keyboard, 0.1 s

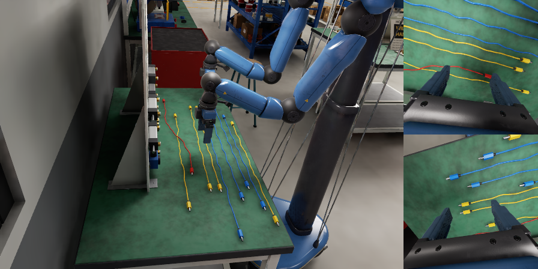R 73 654 1463, -4 100 0, 10 0 -99, 84. L 58 654 1033, -3 100 -1, 23 0 -97, 86. Base. Camera 783, 4 54 84, 100 -7 0

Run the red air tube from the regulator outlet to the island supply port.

R> a12 f2 w5 e3 j2 x40 L> a2 f2 s3 k1 q4 j2 x40
